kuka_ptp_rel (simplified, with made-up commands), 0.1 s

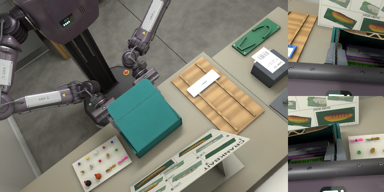R joints 72 49 -122 116 51 -68 -110, 555 -171 107, 92 -10 -39, -13 -99 -5, 3. L joints 78 32 -119 109 21 -70 -84, 576 39 107, 92 -8 -39, -6 -100 6, 3. Torso joints 761. Base. Camera 985 -203 1067, -43 18 -88, 67 72 -17

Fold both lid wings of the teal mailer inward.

R: PTP_REL {A1 -0.55, A2 0.65, A3 1.38, A4 0.36, A5 -2.15, A6 -0.10, A7 0.65}
R: GRIP(42.9)
L: PTP_REL {A1 0.04, A2 0.01, A3 -0.05, A4 0.04, A5 0.03, A6 -0.02, A7 0.01}
L: GRIP(4.5)
